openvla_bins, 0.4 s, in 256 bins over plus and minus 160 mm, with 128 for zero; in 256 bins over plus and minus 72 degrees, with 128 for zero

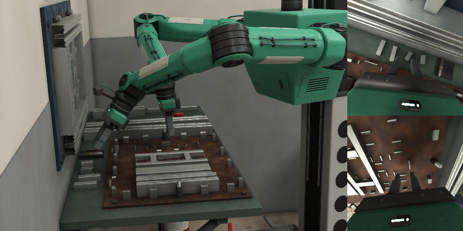R -11 54 1764, 13 96 26, -14 -24 96, 27. L -233 86 1542, -54 84 7, -26 -24 94, 31. Base. Camera 563, -4 -97 -26

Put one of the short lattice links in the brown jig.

140 104 218 130 126 117 72 112 143 185 128 128 128 71 128 128 128
